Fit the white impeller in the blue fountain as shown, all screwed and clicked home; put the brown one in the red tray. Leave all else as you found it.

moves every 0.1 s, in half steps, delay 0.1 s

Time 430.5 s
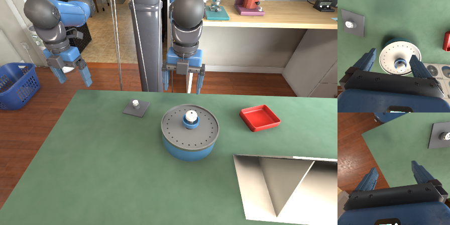C547 R414598378500600500598500481094e408555456 L511590360500600500598500481094e512555436

hold
B500503501
B499510503
B499520507
B498529510
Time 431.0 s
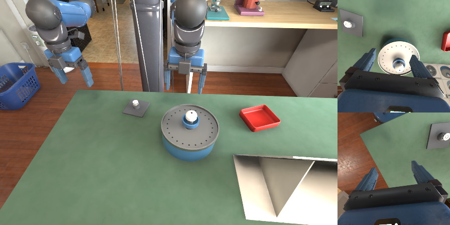C547 R419598377501600500598499482094e413555455 L516590360501600500598499482094e517555436

B498537513
B497544515
B497549517
B496551517
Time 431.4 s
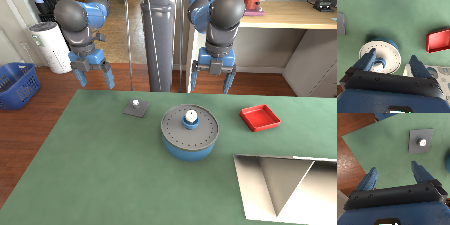C547 R440598374500600500599500486094e427555452 L537590360500600500599500486094e532555436

B496552518
B496551517
B497548516
B497543515
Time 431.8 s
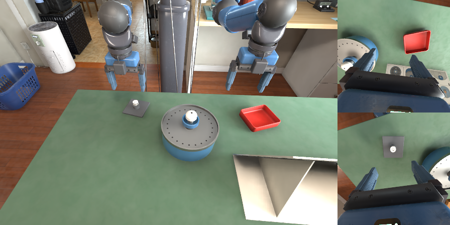C547 R471598370500600500600500492094e456555447 L570590362500600500600500492094e562555438

B497536513
B498528510
B499519507
B500509503
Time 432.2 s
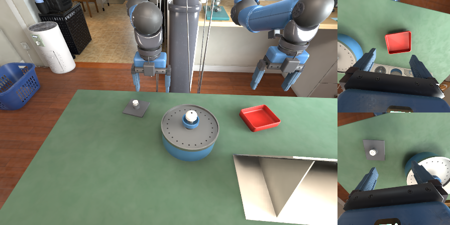C547 R488598369499600500600501495094e469555445 L586591364499600500600501495094e575555439

hold
hold
hold
hold
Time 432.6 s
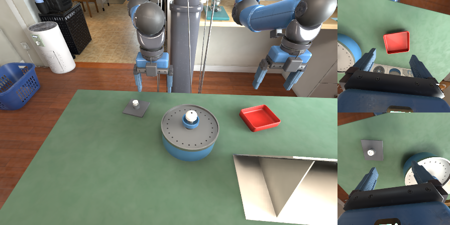C547 R488598368500600500600500495094e471555445 L586590364500600500600500495094e577555440

hold
hold
hold
hold
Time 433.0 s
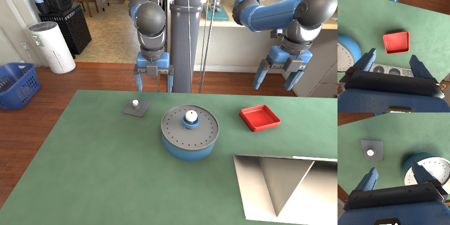C547 R489598369500600500600500495094e471555445 L587590364500600500600500495094e577555440

hold
R516488485500500500460
R538476465500500500460
R555466450500500500460
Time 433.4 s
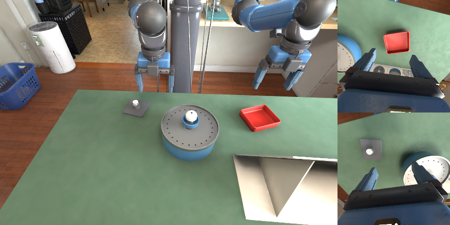C547 R490596366500600500600500495094e472555443 L586590364500600500600500495094e577555440

R567462441
R571458435500500500472
R571456435
R568456438
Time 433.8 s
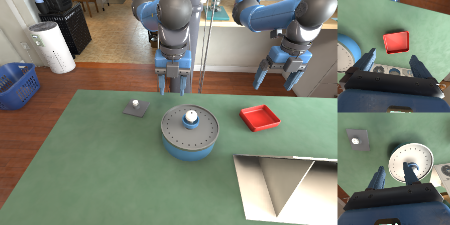C547 R505588353499600500600501495050e479550428 L587591364500600500600500495094e577555440

R563458442
R548468454
R533478469
R517488484
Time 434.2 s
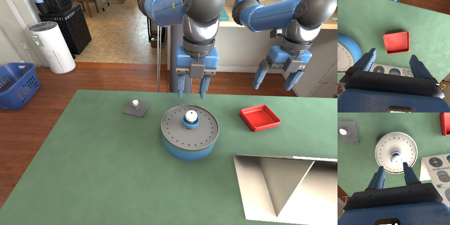C547 R517580342499600500600501495050e487541414 L587591364500600500600500495094e577555440

hold
hold
hold
hold
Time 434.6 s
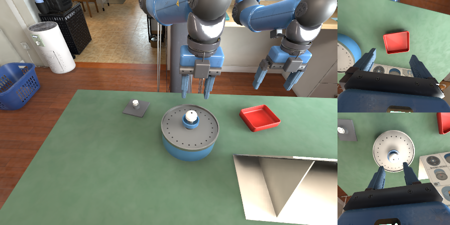C547 R519579340500600500600500495050e488539412 L587590364500600500600500495094e577555440

hold
R500502500
R500510500e500512500 L500510500e500510500
R500526500e500528500 L500526500e500528500
R500540500e500540500 L500540500e500540500
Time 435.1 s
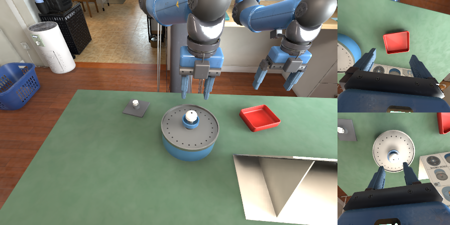C547 R519580340500600500600500495050e488540412 L587591364500600500600500495094e577556440

R500546500e499544503 L500546500e499542503
R500546500e499542503 L500546500e499542503
R500538500e500540500 L500538500e500540500
R500522500e499530498 L501522502e499532498
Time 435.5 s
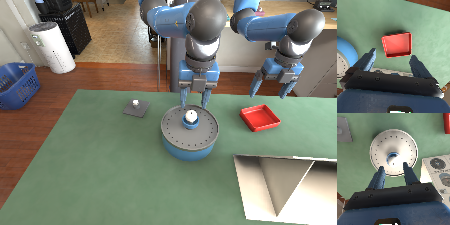C547 R519590340500600500600500495050e488549412 L587601364500600500600500495094e577565440

hold
hold
R499498503
L498500501
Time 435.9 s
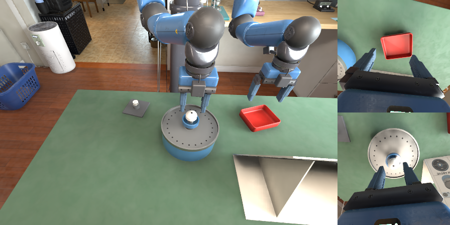C547 R519593340500600500600500495050e488553412 L587604364500600500600500495094e577569440

hold
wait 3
R500500500
hold
R500508500
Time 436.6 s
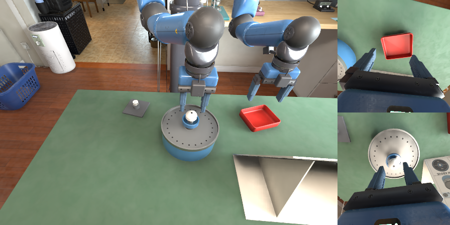C547 R518593340500600500600500495050e488553412 L587604364500600500600500495094e577569440

R502526499
R502538499
R500538500
R500528500
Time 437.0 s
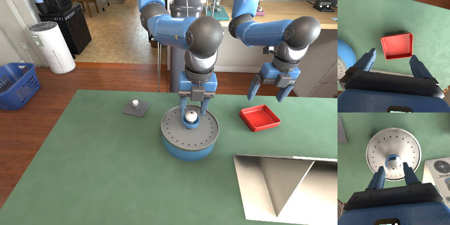C547 R519599340500600500600500495050e488554413 L587604364500600500600500495094e577569440

R500512500
hold
R500500500499500498460
R500500500499500498460
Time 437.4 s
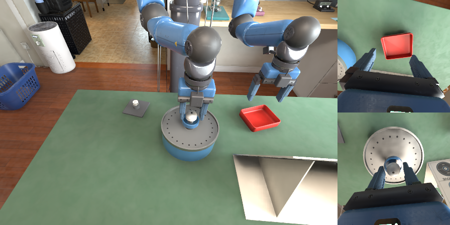C547 R519602340500600500600500495050e488554413 L587604364500600500600500495094e577569440

R500500500500500500460
R500498500500500500460
R500498500500500500490
R500498500500500500490
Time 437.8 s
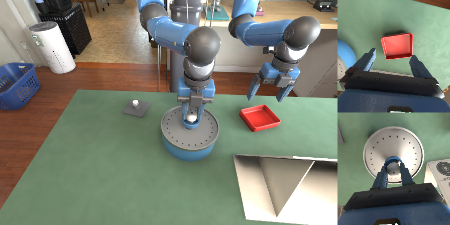C547 R519602340500600500600500495035e488554413 L586604364500600500600500495094e577569440

R501498502500500500490
hold
hold
hold
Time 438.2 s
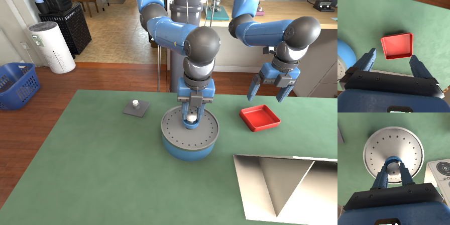C547 R519602340500600500600499495035e488554413 L587604364500600500600500495094e577569440

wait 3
R502496499
R502494499
R500490500
R501490502
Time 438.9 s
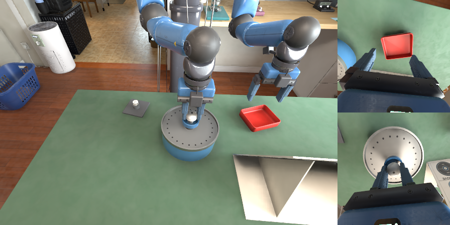C547 R519601340501600500600499495035e488554413 L587604364500600500600500495094e577569440

R501496502
R500498500
hold
R500498500
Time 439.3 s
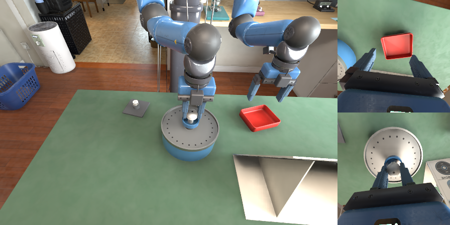C547 R519600340500600500600500495035e488554413 L587604364500600500600500495094e577569440

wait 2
R500488500
R497476503
R490474519
R480480536
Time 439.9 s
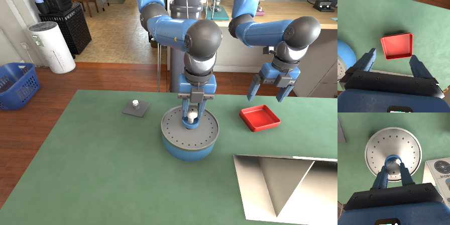C547 R519597340501600500600499495035e488554413 L587604364500600500600500495094e577569440

R474492547
R470502553
R466514559
R463526564
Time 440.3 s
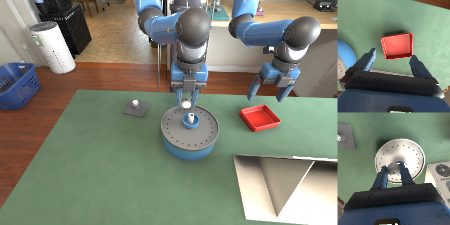C547 R513595350501600499600499495035e484559421 L587604364500600500600500495094e577569440

R459536570
R458544573
R461556570
R466568561
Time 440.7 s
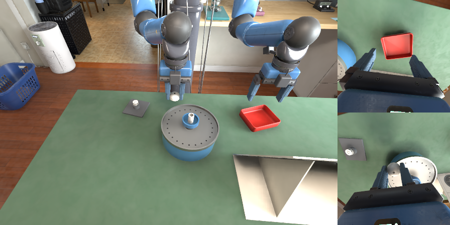C547 R505603365501600500600499495035e477567437 L587604364500600500600500495094e577569440

R471578551
R475580545
R480574536
R486564525
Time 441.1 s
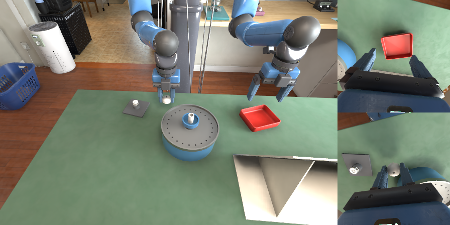C547 R498619377501600500600499495035e471570451 L587604364500600500600500495094e577569440

R493550514
R498534505500500500516
R499518503
hold
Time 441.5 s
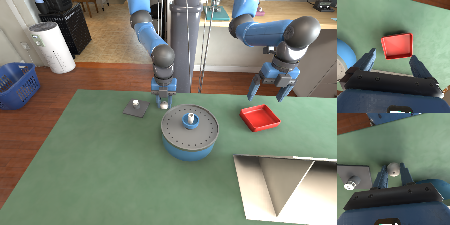C547 R496631380500600500600500495035e469570455 L587604364500600500600500495094e577569440

hold
hold
hold
hold
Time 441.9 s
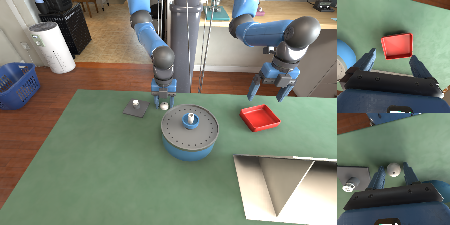C547 R496631380500600500600500495051e469570456 L587604364500600500600500495094e577569440

hold
R500474500
R500448500500500500520
R502426495
R505412491
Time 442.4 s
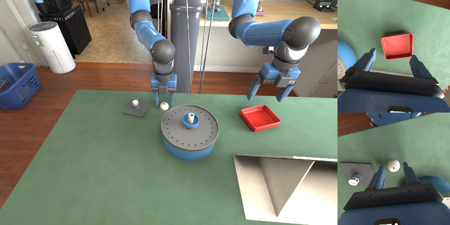C547 R496624380500600500600500495051e469570456 L587604364500600500600500495094e577569440

R509410485
R513418478
R519442466
R525466455
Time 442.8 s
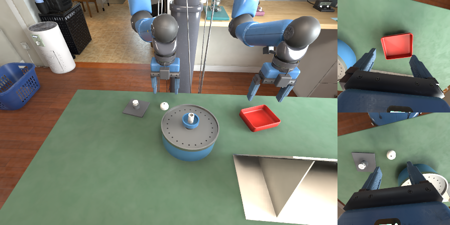C547 R498605376501600500600499495071e471570450 L587604364500600500600500495094e577569440

R529478449
R533478443
R538474433
R540470428
